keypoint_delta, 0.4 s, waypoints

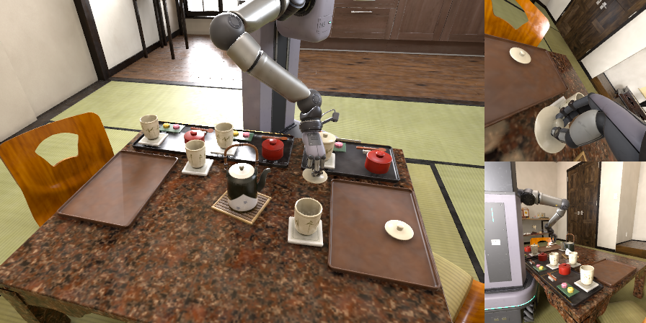R 200 548 708, 0 100 0, 5 0 -100, 10, tips 13 27 104, 20 50 106, 5 48 105, -9 35 48. Base. Camera 996, -2 58 81, 100 3 0

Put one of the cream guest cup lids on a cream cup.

R404467565505500491496500511t501512496i499494498m500494497r500501500 B500500500
